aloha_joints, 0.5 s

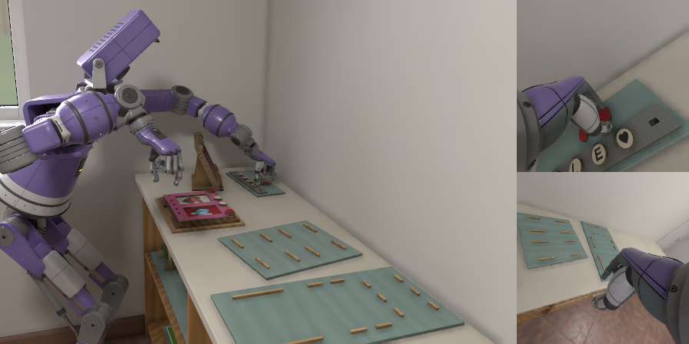R joints 128 94 -74 135 75 -89 58, 401 -360 252, 0 0 -100, 94 -34 0, 27, tips 15 18 125, 15 76 126, 6 43 74, -10 40 66. L joints 121 50 -116 75 59 -46 71, 650 368 24, 0 0 -100, -91 -41 0, 16, tips 16 -26 124, 15 -70 125, 6 -44 73, -10 -40 64. Torso joints 382. Base. Camera 670 -1621 661, -2 96 -29, 100 4 4
[2.112, 0.876, -2.031, 1.313, 1.029, -0.796, 1.231, 0.17, 0.016, -0.026, 0.124, 0.015, -0.070, 0.125, 0.006, -0.044, 0.073, -0.010, -0.040, 0.064, 2.235, 1.637, -1.286, 2.352, 1.305, -1.553, 1.019, 0.28, 0.015, 0.018, 0.125, 0.015, 0.076, 0.126, 0.006, 0.043, 0.074, -0.010, 0.040, 0.066, 0.382, 0.000, 0.000, 0.000]

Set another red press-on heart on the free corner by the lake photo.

[2.216, 0.919, -2.039, 1.429, 1.089, -0.822, 1.112, 0.16, 0.015, -0.026, 0.124, 0.015, -0.069, 0.125, 0.006, -0.044, 0.073, -0.010, -0.040, 0.064, 2.231, 1.638, -1.289, 2.353, 1.302, -1.549, 1.021, 0.29, 0.015, 0.018, 0.125, 0.015, 0.076, 0.126, 0.006, 0.043, 0.074, -0.010, 0.040, 0.066, 0.383, 0.000, 0.000, 0.000]
